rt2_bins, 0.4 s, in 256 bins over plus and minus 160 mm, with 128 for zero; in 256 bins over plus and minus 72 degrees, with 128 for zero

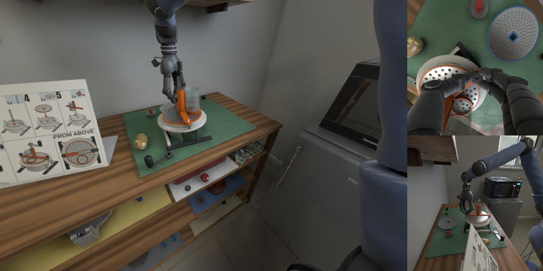R 769 -8 142, 0 0 -100, 84 -54 0, 14, tips 0 -18 175, 15 18 177, -15 19 177. Base. Camera 140 -19 387, 78 -15 -61, -20 -98 0

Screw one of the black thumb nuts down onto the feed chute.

0 128 129 128 128 128 105 254 128 130 127 128 126 127 128 126 126 128 128 128
